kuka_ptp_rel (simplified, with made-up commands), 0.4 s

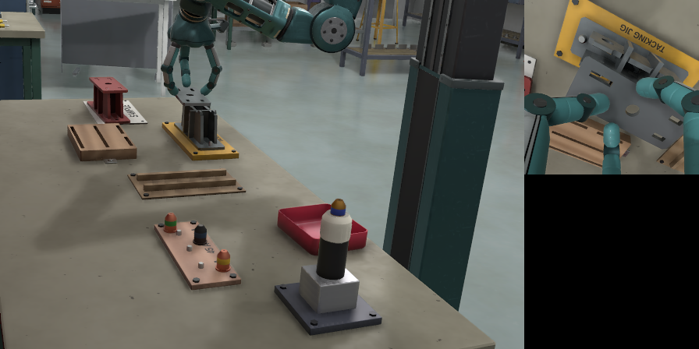R joints 2 7 106 -44 -100 -114, 426 -99 123, 1 -8 -100, -15 99 -8, 40, tips 0 -12 145, 32 18 153, -32 18 153. Torso joints 824. Base. Camera 538 1389 461, -18 -93 -33, -98 16 8

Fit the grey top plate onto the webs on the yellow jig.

PTP_REL {A1 3.02, A2 -4.15, A3 3.01, A4 1.89, A5 4.59, A6 -3.24}
GRIP(25.3)
